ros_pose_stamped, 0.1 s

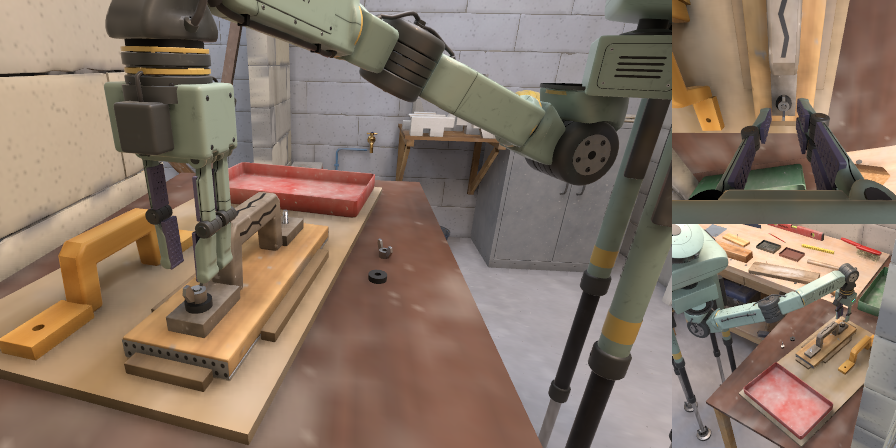R 535 579 1003, 0 0 -100, -97 -23 0, 32. Base. Camera 266 811 1169, 42 -82 -38, -88 -47 2
pose: {position: {x: 0.5350, y: 0.5794, z: 1.0033}, orientation: {x: -0.783, y: 0.622, z: 0.001, w: 0.001}}
gripper: {position: 0.0324}
base: {forward: 0.0000, left: 0.0000, turn_left: 0.000}

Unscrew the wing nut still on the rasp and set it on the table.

pose: {position: {x: 0.5356, y: 0.5780, z: 0.9895}, orientation: {x: -0.780, y: 0.625, z: 0.001, w: 0.001}}
base: {forward: -0.0002, left: 0.0001, turn_left: 0.000}
